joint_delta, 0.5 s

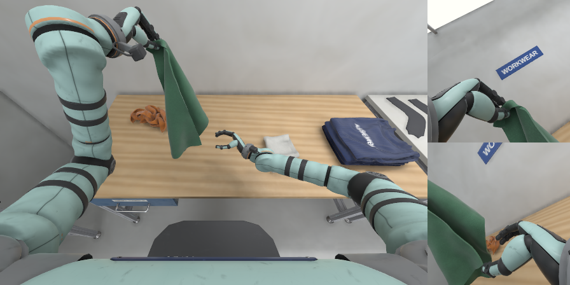R joints 38 40 -71 86 56 22 73, 468 -18 1012, 0 100 -9, 100 0 0, 50, tips 13 8 105, 18 71 105, 4 70 105. L joints 48 22 -2 127 55 -109 69, 506 145 1368, 61 -33 -72, -76 -2 -64, 1, tips 14 -28 106, 20 -42 105, 2 -41 106. Torso joints 405. Base. Head 0 53. Camera 73 0 1529, 60 0 -80, 0 -100 0

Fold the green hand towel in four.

R492465519487512476479501t500499500i500501500m500500500 L500500500500500500500499t500480493i496512495m502507496 B500500500
